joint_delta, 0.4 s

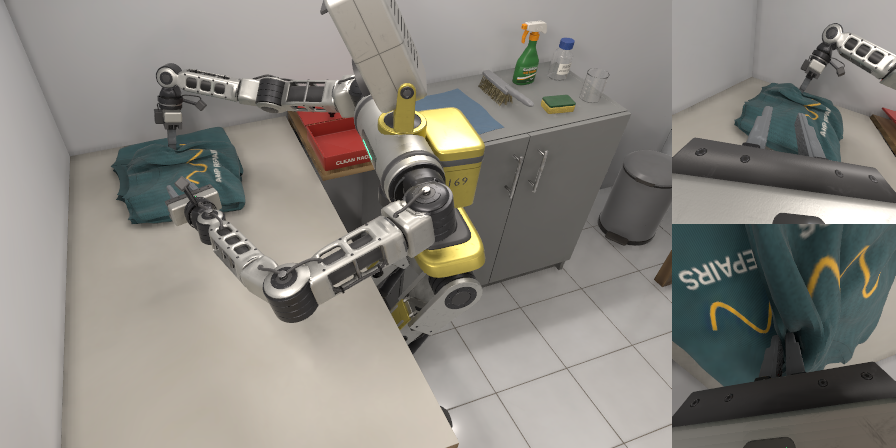R joints 69 39 -30 37 60 -96 -23, 582 -442 861, 17 26 -95, -18 96 23, 7. L joints 77 20 -92 85 -15 3 -87, 541 -136 948, 37 -92 -14, -93 -37 0, 33. Torso joints 334. Base. Camera 370 920 1748, -14 -72 -68, -98 20 -1

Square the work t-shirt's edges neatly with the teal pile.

R522501483469470528468501 B500500500
